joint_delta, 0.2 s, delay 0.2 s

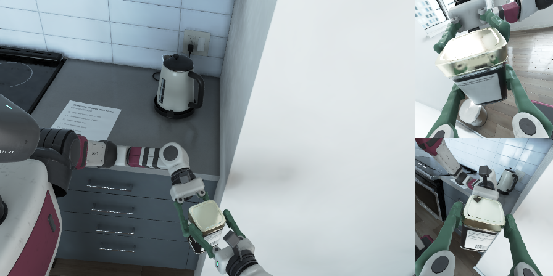R joints 63 -7 32 -97 99 -91, 445 147 1111, -50 84 -21, 86 51 -1, 81. L joints 4 42 104 -78 59 -60, 428 177 1052, 45 -83 -31, -88 -48 0, 73. Torso joints 805. Camera 357 -281 1807, 7 72 -69, 99 3 13

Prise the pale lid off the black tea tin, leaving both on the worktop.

R499500502500501502491 L500500501500500499491
